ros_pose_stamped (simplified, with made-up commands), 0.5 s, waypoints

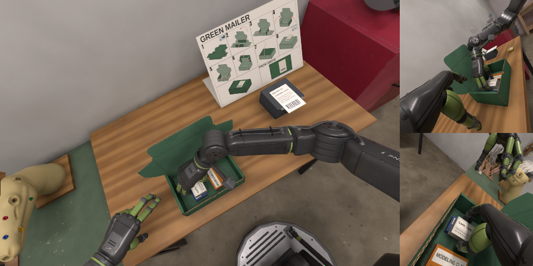R 488 89 48, 0 0 -100, 13 99 0, 52, tips 15 14 124, 24 80 126, 7 81 126, -10 40 66, -22 40 59. L 467 246 154, 24 -44 -87, -43 75 -50, 96, tips 15 12 123, 24 -105 125, 7 -106 125, -10 -41 66, -21 -40 60. Base. Camera 291 74 729, 46 -15 -88, -58 -80 -17
right_pose: {position: {x: 0.4876, y: 0.0890, z: 0.0482}, orientation: {x: 0.066, y: 0.998, z: 0.000, w: 0.002}}
right_gripper: {position: 0.0519}
right_thumb: {thumb_x: 0.0153, thumb_y: 0.0136, thumb_z: 0.1245}
right_index: {index_x: 0.0241, index_y: 0.0805, index_z: 0.1257}
right_middle: {middle_x: 0.0066, middle_y: 0.0805, middle_z: 0.1256}
right_ring: {ring_x: -0.0097, ring_y: 0.0402, ring_z: 0.0658}
right_little: {little_x: -0.0215, little_y: 0.0395, little_z: 0.0589}
left_pose: {position: {x: 0.4667, y: 0.2458, z: 0.1535}, orientation: {x: -0.247, y: 0.934, z: -0.250, w: 0.062}}
left_gripper: {position: 0.0960}
left_thumb: {thumb_x: 0.0151, thumb_y: 0.0124, thumb_z: 0.1227}
left_index: {index_x: 0.0239, index_y: -0.1049, index_z: 0.1246}
left_middle: {middle_x: 0.0066, middle_y: -0.1061, middle_z: 0.1252}
left_ring: {ring_x: -0.0104, ring_y: -0.0406, ring_z: 0.0663}
left_little: {little_x: -0.0213, little_y: -0.0395, little_z: 0.0596}
base: {forward: 0.0000, left: 0.0000, turn_left: 0.000}

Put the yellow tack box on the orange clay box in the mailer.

right_pose: {position: {x: 0.4857, y: 0.0868, z: 0.0648}, orientation: {x: 0.066, y: 0.998, z: 0.000, w: 0.002}}
right_gripper: {position: 0.0522}
right_thumb: {thumb_x: 0.0153, thumb_y: 0.0137, thumb_z: 0.1245}
right_index: {index_x: 0.0241, index_y: 0.0811, index_z: 0.1257}
right_middle: {middle_x: 0.0065, middle_y: 0.0811, middle_z: 0.1256}
right_ring: {ring_x: -0.0097, ring_y: 0.0403, ring_z: 0.0660}
right_little: {little_x: -0.0213, little_y: 0.0396, little_z: 0.0591}
left_thumb: {thumb_x: 0.0151, thumb_y: 0.0126, thumb_z: 0.1226}
left_index: {index_x: 0.0241, index_y: -0.1062, index_z: 0.1244}
left_middle: {middle_x: 0.0066, middle_y: -0.1063, middle_z: 0.1252}
left_ring: {ring_x: -0.0104, ring_y: -0.0408, ring_z: 0.0665}
left_little: {little_x: -0.0210, little_y: -0.0395, little_z: 0.0597}
base: {forward: 0.0000, left: 0.0001, turn_left: 0.000}
